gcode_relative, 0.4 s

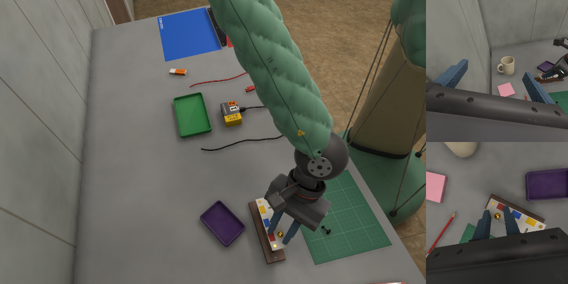R 714 -334 869, 45 -13 -88, -27 -96 0, 26. L 804 -78 1078, 56 -79 -24, -81 -46 -36, 110. Camera 913 -338 1471, -50 -31 -81, -40 91 -10

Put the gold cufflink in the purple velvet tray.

T1 G91 G1 X0.2 Y0.0 Z-0.6 A0.2 B0.2 C0.0 S0.0
T2 G91 G1 X0.0 Y0.1 Z0.0
